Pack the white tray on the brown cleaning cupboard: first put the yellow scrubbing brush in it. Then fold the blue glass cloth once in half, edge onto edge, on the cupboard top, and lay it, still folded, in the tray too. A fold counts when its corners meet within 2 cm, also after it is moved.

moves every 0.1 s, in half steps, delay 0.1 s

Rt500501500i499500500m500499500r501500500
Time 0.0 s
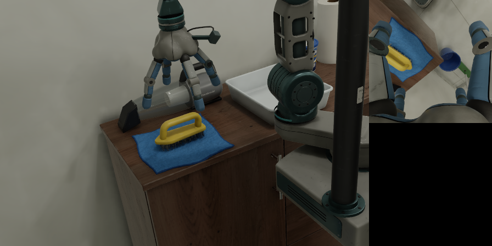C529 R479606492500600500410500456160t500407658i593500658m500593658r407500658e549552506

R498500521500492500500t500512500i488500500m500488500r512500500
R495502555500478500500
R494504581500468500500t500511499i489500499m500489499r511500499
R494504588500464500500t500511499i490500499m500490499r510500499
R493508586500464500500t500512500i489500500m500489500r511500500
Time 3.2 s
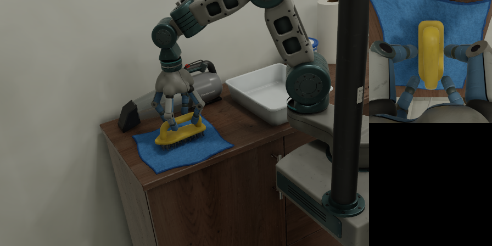C529 R471648536500600500467500406064t500459657i542500658m500542658r458500658e537557522

Rt500505500i495500500m500495500r505500500
Rt500505500i495500500m500495500r505500500
Rt500505500i495500500m500495500r505500500
Rt500505500i495500500m500495500r505500500
Rt500505500i495500500m500495500r505500500
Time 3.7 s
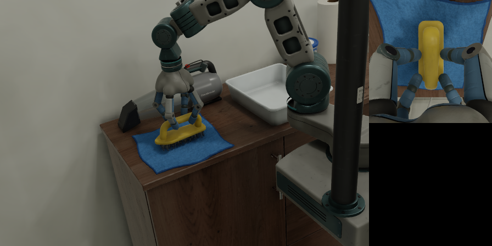C529 R471648536500600500467500406049t500467657i535500657m500535657r465500657e537557522

Rt500505500i495500500m500495500r505500500
Rt500505500i495500500m500495500r505500500
Rt500499500i499500500m500500499r505500500
Rt500499500m500501500r502500500
Rt500505498i493500498m500493498r505500498
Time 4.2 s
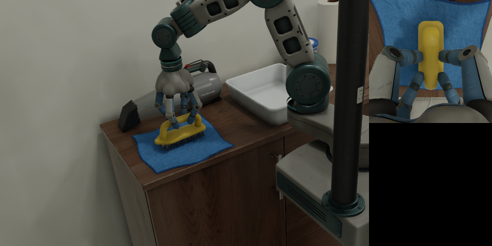C529 R471648536500600500467500406040t500472657i530500658m500530658r472500658e537557522

Rt500510497i487500495m500486496r511500495
Rt500512495i483500493m500482493r516500493
Rt500510496
hold
Rm500485494
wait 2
R502464499500502500500
R502426499500506500500
R504404502500518500500
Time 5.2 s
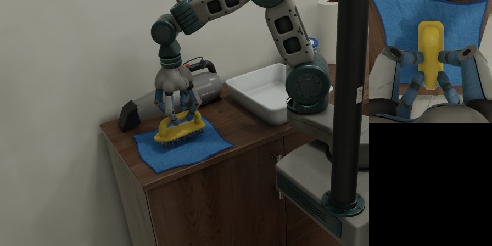C529 R471643536500600500466500406037t500473657i529500657m500529657r473500657e538556521

R510404507499530498500
R532414517499536498500
R554430528500536500500
R573456541500536500500
R584480546499536498500
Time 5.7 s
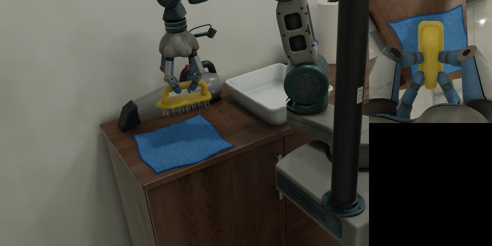C529 R480621540499600500441500419037t500473657i529500657m500529657r473500657e548554520

R588494548499536498500
R588498548502536499500
R589498549502538499500
R590498547499538498500
R590500547499536498500
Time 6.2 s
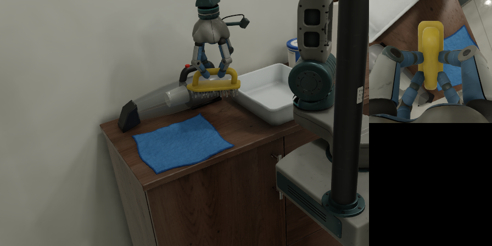C529 R506620554499600500415500447037t500473657i529500657m500529657r473500657e569552519

R588500548500536500500
R588498548500536500500
R589498549499536498500
R588498548500536497500
R588498548502536499500
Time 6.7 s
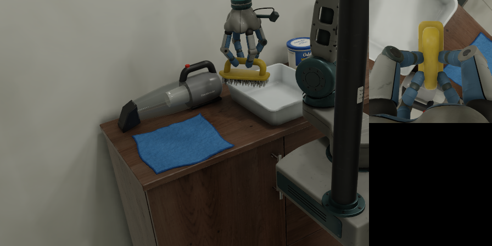C529 R529620567500600500402500478037t500473657i529500657m500529657r473500657e580553516

R588498548500536500500
R588498548500536500500
R588500548500536497500
R588500548502538499500m499484494r514500494
R585508547500536500500
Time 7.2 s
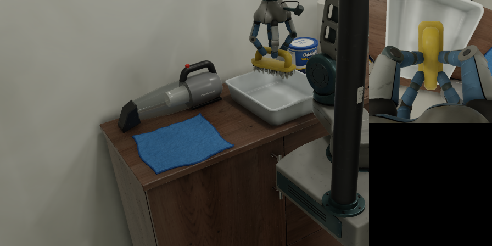C529 R553620580500600500401500512037t500473657i529500657m500529657r473500657e586553516

R581518545500534500500
R559538531502524499500
R534548517502514499500
R512534506
hold
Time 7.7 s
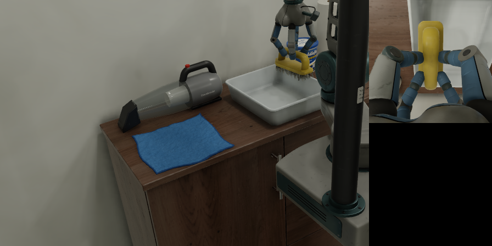C529 R567629588499600500405499531037t500473657i529500657m500529657r473500657e587553519

Rm499484493
hold
R500500500
hold
R500516497
R498548494500502500500m499484493
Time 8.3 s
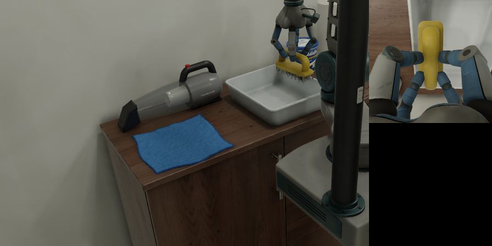C529 R567629588500600500405499531037t500473657i529500657m500529657r473500657e587553519

R498570494m499484493
R498568494500502500500m499484493
R500554493500502500500m499484493
R500542493500502500500m499484493
R499528496t500505498i492500497m499492497r507500497
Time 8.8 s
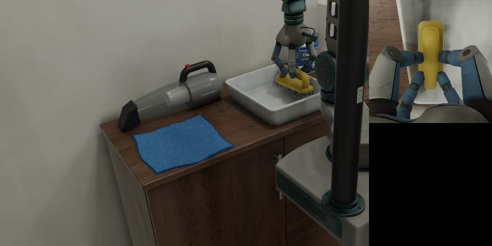C529 R566645586500600500405500532037t500473657i529500657m500529657r473500657e586552523

R500512500t500501500i499500500m500501500r499500500
Rt500498500i502500500m500502500r498500500
Rt500496500i504500500m500504500r496500500
R500500500t500492500i507500500m500507500r492500500
Rt500491500i508500500m500507500r492500500
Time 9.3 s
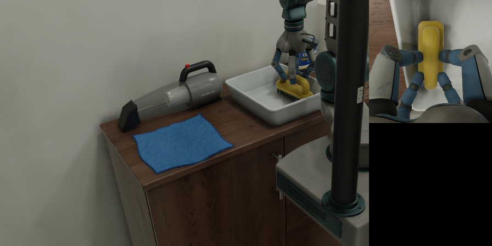C529 R566648586500600500406500533044t500469657i532500658m500532657r469500657e586552523

Rt500495500i504500500m500504500r495500500
Ri501500500m500501500
Ri499500500
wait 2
R496458498
R488418494
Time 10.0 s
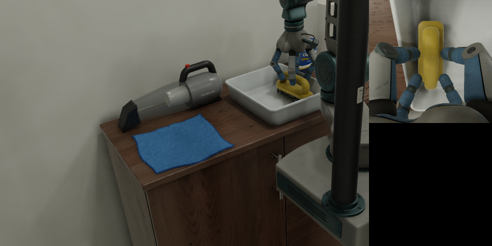C529 R566647586500600500406500533056t500463657i537500658m500537658r463500657e586552522

R467406482
R451420476
R463452482
hold
R500498500
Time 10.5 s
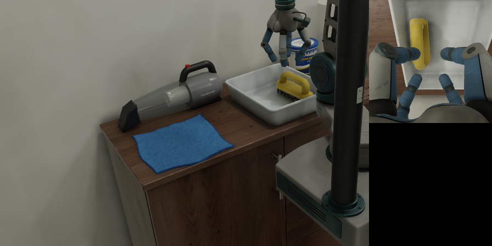C529 R558628582500600500405500533056t500463657i537500658m500537658r463500657e586553515

hold
Ri501500500
Rt500492503i512500503m500508503r487500504
Rt500475505i537500504m500526505r457500503
Rt500460503i566500493m500544502r438500495
